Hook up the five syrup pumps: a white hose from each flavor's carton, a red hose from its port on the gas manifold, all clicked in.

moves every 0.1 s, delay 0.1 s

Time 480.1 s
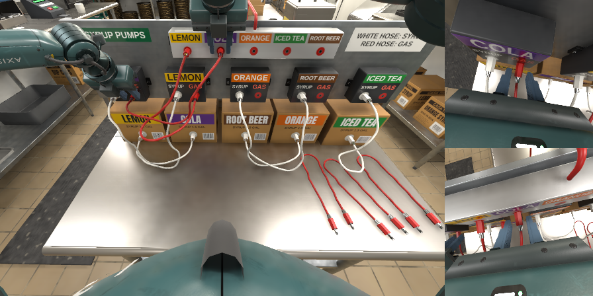C546 R500539378501584554600500499031e559501304 L430574378501583556600500499030e388517285 E500546

R516480477497504501500 L493471469494492499500
R530490476495507501500 L488474461489486499500
R542501476492510500500 L487480463487483499500
R551507474490513501500 L489485469488484498500e499488491
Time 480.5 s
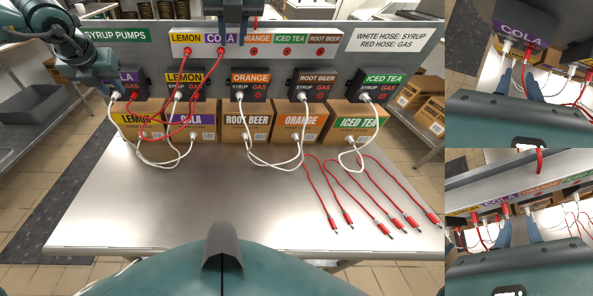C546 R512534368505588548599500489031e571497301 L425562363493590544599500517030e384512279 E500546

R551509475491513501500 L492490478491488498500
R545508477492511501500 L494494486494493499500
R532506483493508501500 L495495488495494499500
R521504489495506501500 L494493483493491498500
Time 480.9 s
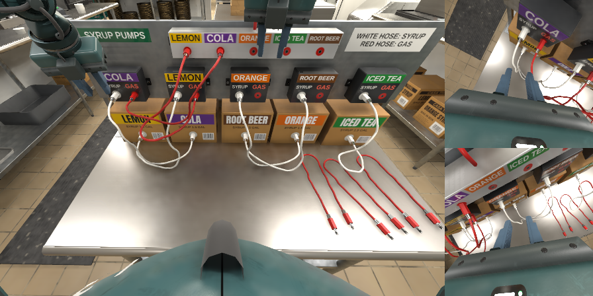C546 R530537358510593536596500473031e586498296 L422559356490594533595500530030e384509276 E500546

R516503493497505501500 L494490478492489497500
R517503492497505501500 L494489478492488496500
R524504487495506501500e517500490 L496490481493490497500
R534505482493509502500 L498493488495493498500
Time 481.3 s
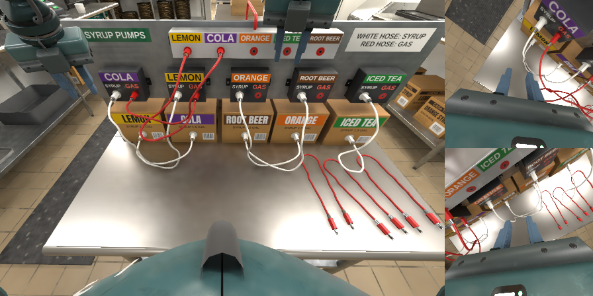C546 R539538354511595530594500466031e592498293 L420554347490597521589500545030e383508274 E500546

R538505480493510503500 L498493487495493498500
R534505482494509503500 L497490481493490496500
R524504486495507502500 L496486474492487494500e496496490
R514502492497504501500 L495484469491484493500e494496486
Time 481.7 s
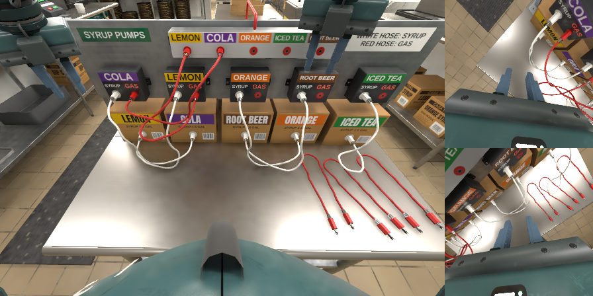C546 R553540347510598520589500454031e603501287 L419550339493599510581500558030e382507271 E500546

R514502492497504501500 L496485472491486493500
R521503489496506502500 L498489481494490495500
R532504483495509503500 L500494490497494498500
R543506476493512505500
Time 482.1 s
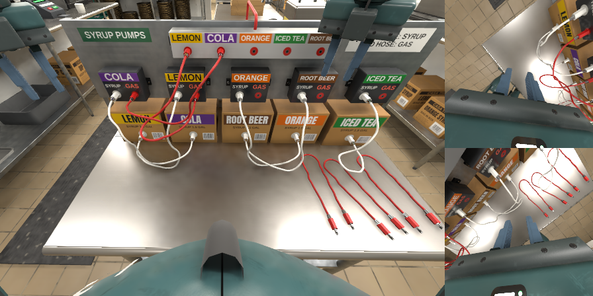C546 R563542341508599513584500446031e610504283 L418545330500600500571500571030e380507267 E500546

R546506474492513506500e530515472
R543506476492512505500e526514473
R533504481494509504500e519512479
R522503487496506503500
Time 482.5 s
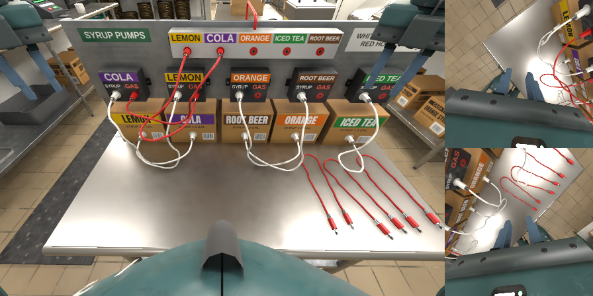C546 R581544331501600502573500432031e621511271 L418545330500600500570500571030e380507267 E500546

R511502493498504501500
R504501498499502500500
R501500500
hold
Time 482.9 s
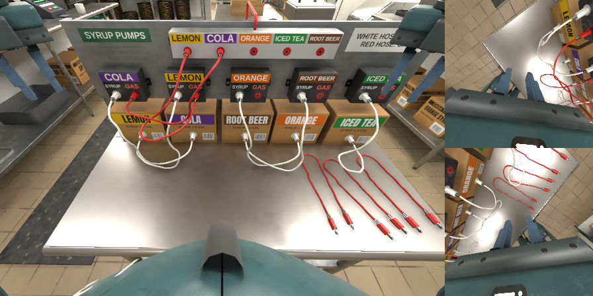C546 R584545329500600500571500429031e623512269 L418545330500600500570500571030e380507267 E500546

hold
hold
hold
R500499500
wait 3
B500499500
B500495500
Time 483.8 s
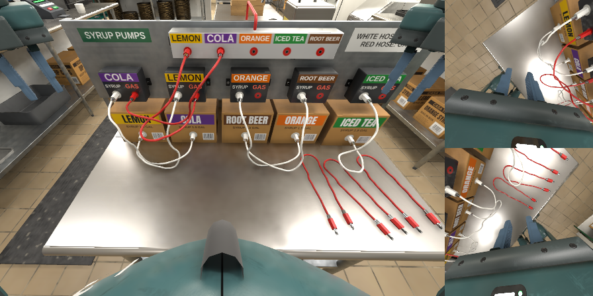C546 R584545329500600500571500429031e623512270 L418545330500600500570500571030e380507267 E500546

B500491500
B500486500
B500482500
B500478500
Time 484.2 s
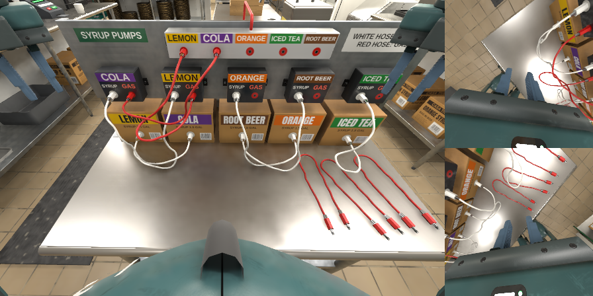C546 R584545329500600500571500429031e623512270 L418545330500600500571500571030e380507267 E500546

B500474500
B499470500
B499468499
B500466499
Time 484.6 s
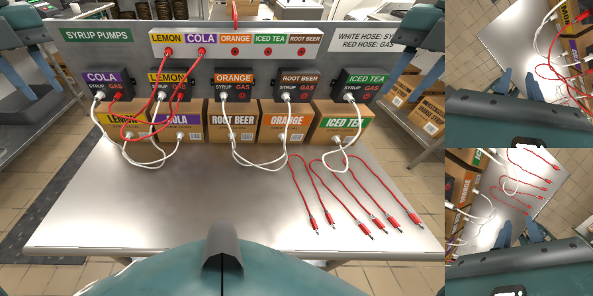C546 R584545329500600500571500429031e625512269 L418545330500600500570500571030e382507267 E500546

B500465500
B500464500
B499462500
B499463500
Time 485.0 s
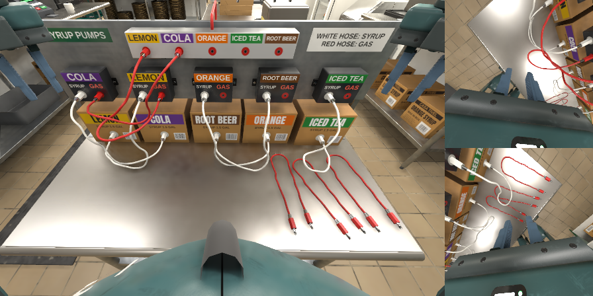C546 R584545329500600500571500429031e623512269 L418545330500600500570500571030e380507267 E500546

B500464500
L499500500 B500465500
B500468500
B500470499
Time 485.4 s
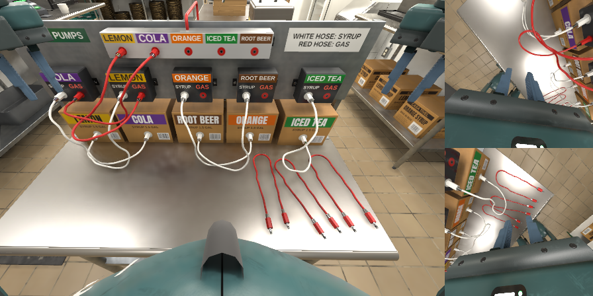C546 R584545329500600500571500429031e625512269 L418545330500600500570500571030e381507267 E500546

L500500500500500499500 B500473499
B499476500
R500500500 B499480500
B500484500
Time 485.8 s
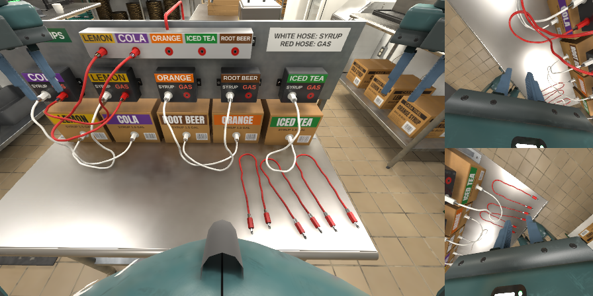C546 R584545329500600500571500429031e623512269 L418545330500600500570500571030e379507267 E500546

B500489500
B500494500
hold
hold
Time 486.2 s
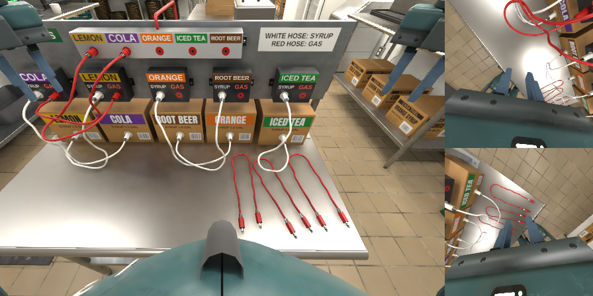C546 R584545329500600500571500429031e623512270 L418545330501600500570500571030e379507267 E500546

L499500500
hold
hold
hold
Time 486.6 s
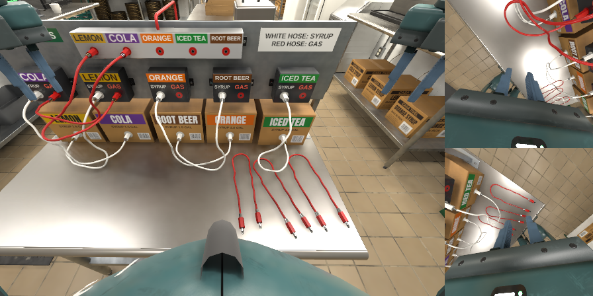C546 R584545329500600500571500429031e623512270 L418545330501600500570500571030e379507267 E500546

L505503499500497500500
L512506499501493501500
L523512498502488503500
L534517497503482504500
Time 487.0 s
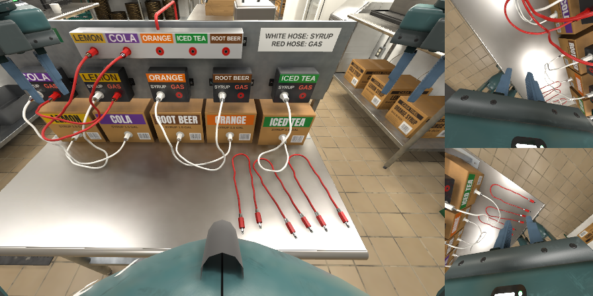C546 R584545329500600500571500429031e623512270 L423548329498600501563500578030e381506268 E500546

L544523495504476505500e517485516
L550526494504472506500e526480522
L553528493503470507500e536478529
L553529493502469507500e544480533
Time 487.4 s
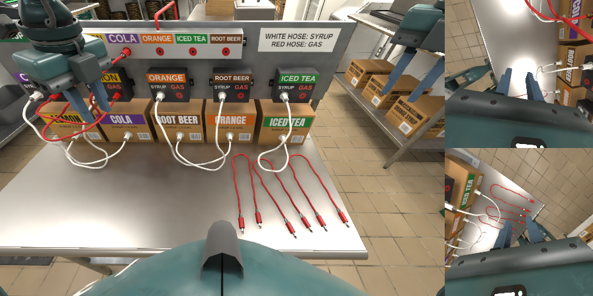C546 R584545329500600500571500429031e623512270 L444558326487599504528500596030e392498278 E500546

L547526493501472506500e545484531
L539522493501476505500e542489526
L527515495501483503500e530494517
L518510496500488502500
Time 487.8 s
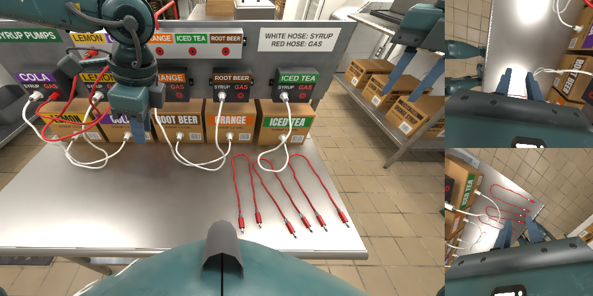C546 R584545329500600500571500429031e623512270 L460567324479598499495500600030e406494287 E500546

L513508498500491501500
L514508498500491502500
L522514495499485503500
L531520492498479505500
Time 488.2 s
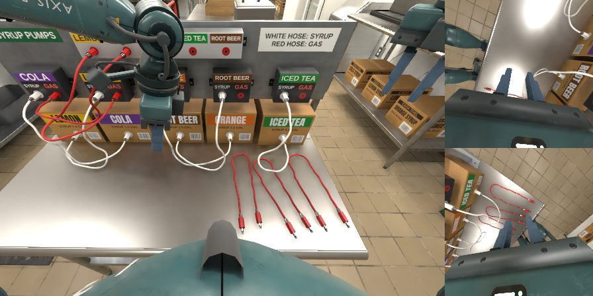C546 R584545329500600500571500429031e623512270 L468573322475597494476500597030e419493294 E500546

L537524491497474506500
L539524490497472506500e548510518
L532520490497477505500e538510512
L523516492498483503500e526510509
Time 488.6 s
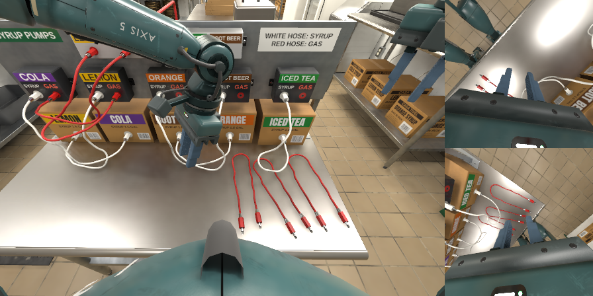C546 R584545329500600500571500429031e623512270 L484582318471593479441500581030e438497302 E500546

L514510495499489501500
L510507497499491501500
L514511495498488502500
L522517492496482503500
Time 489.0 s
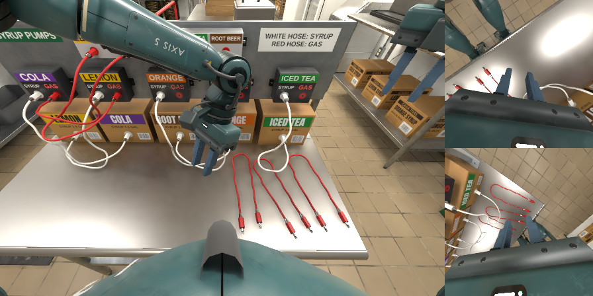C546 R584545329500600500571500429031e623512270 L489586316472592473430500571030e442500303 E500546

L530524488494474503500
L535529484493467504500
L538532482492463503500
L536532482492464502500
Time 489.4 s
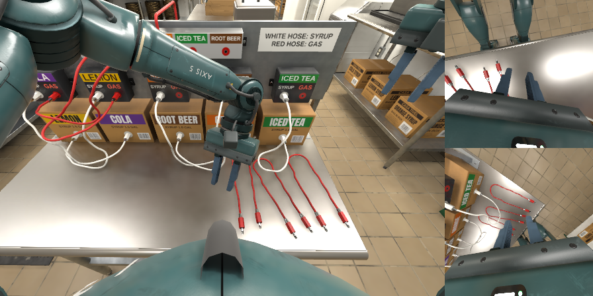C546 R584545329500600500571500429031e623512270 L505599309485587452404500529030e453513309 E500546

L528533485493470501500e501535510
L520534489494478500500
L511527495497488499500
L504518498
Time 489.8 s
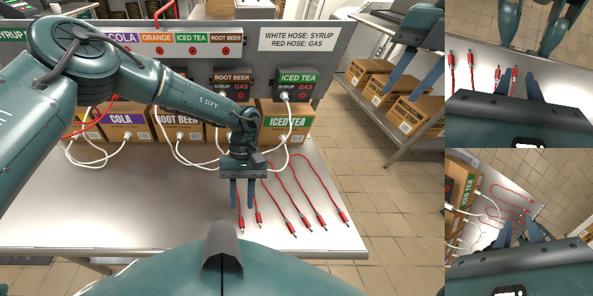C546 R584544329500600500571500429031e623512269 L514612304502582442400500496030e454526312 E500546

L501509500
L500503500500500500500
hold
hold
L500504500
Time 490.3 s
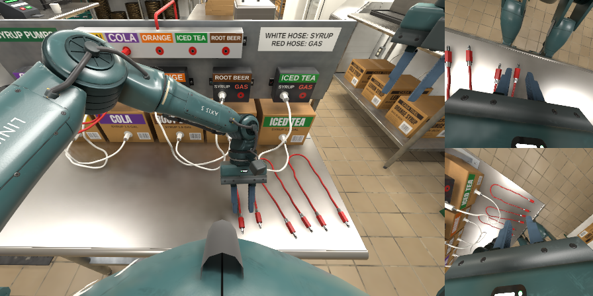C546 R584544329500600500571500429031e623512270 L514615304503582442400500495030e455527312 E500546

L500510500501500500500e498508501
L499518499e496516502
L499523499501500500500e499519502
L499523499e502517501
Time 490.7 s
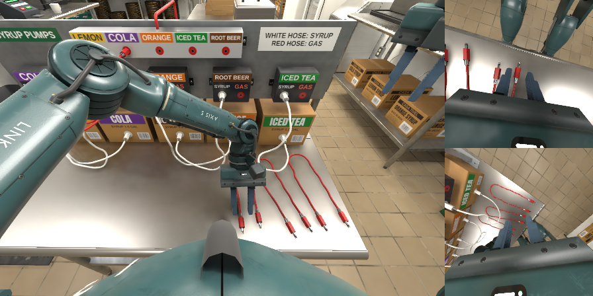C546 R584544329500600500571500429031e623512270 L514619304503582443400500495030e454531313 E500546

L500521499e500518501
L500516499e498515500
L500511500e499512500
Le497508500
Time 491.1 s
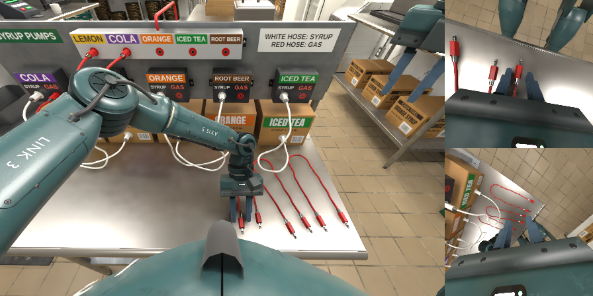C546 R584545329500600500571500429031e623513270 L514629303503583444400500495030e454541313 E500546

L500501500
hold
hold
L500500500500500500470
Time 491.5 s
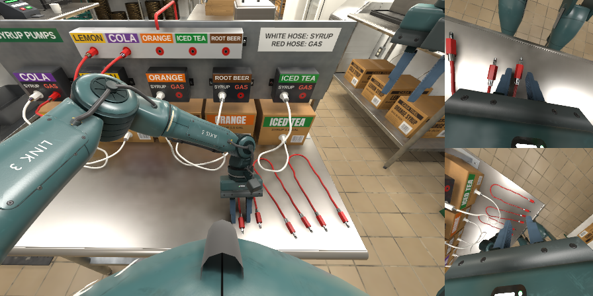C546 R584545329500600500571500429031e623512270 L514629303503583444400500495030e454541313 E500546

hold
hold
hold
hold
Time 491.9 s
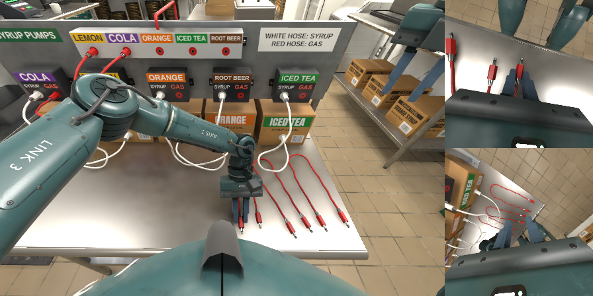C546 R584545329500600500571500429031e623512270 L514629303503583444400500495014e454541313 E500546

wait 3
R500501500
R497504497501503499500
R494509493502507498500 L500499500
R489516488503513497500 L500494500
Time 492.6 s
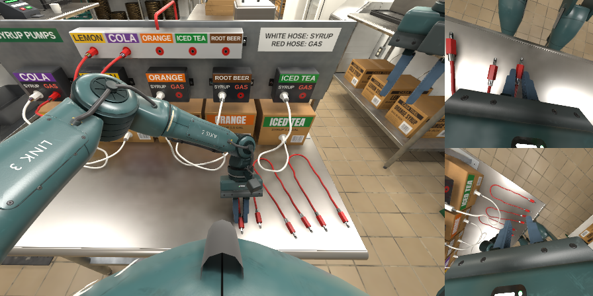C546 R582547328502600501567500426031e624513269 L514629303503583444400500495014e454541313 E500546

R483524483504520495500 L500486500
R476532478504526492500 L499475500
R472536476505530491500 L499466500
R474533478504528492500e490492513 L500462499
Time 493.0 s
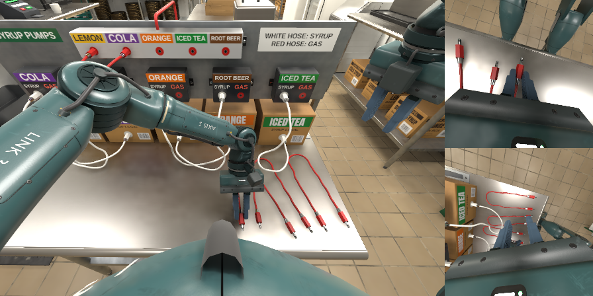C546 R573560319514599505536500407031e623513270 L514619303503583444400500495014e451534313 E500546

R478528482502524493500 L498463499500501500500
R485518488501516495500 L488472499500503500500
R490512493501511497500 L477482499500505500500
R491510495501509498500 L465492498500507500500
